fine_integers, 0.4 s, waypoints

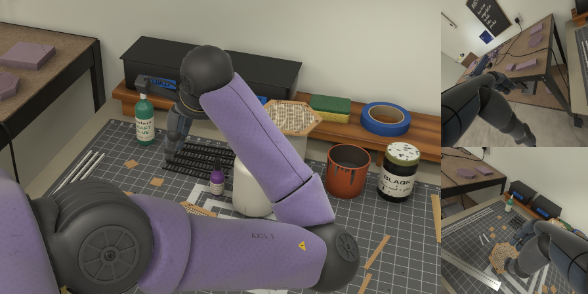R 347 -458 1039, 1 32 -95, 82 -54 -18, 25, tips 17 23 104, 26 63 106, 7 63 106. L 509 -6 1054, 0 0 -100, -100 0 0, 83, tips 17 11 104, 26 -92 107, 7 -92 107. Camera -373 -161 1598, 72 -38 -58, -46 -89 2
34664,-45768,103936,-25219,-13190,-2267,2495,1728,2283,10434,2632,6337,10563,718,6339,10564,50862,-625,105366,-22218,22209,44,8260,1681,1079,10424,2632,-9182,10654,718,-9182,10654

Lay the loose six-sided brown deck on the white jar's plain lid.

33409,-49376,99769,-25690,-7110,-3472,3961,1696,1214,10529,2632,6758,10648,718,6759,10648,50873,-621,105307,-22223,22206,27,8260,1681,1079,10424,2632,-9182,10654,718,-9182,10654
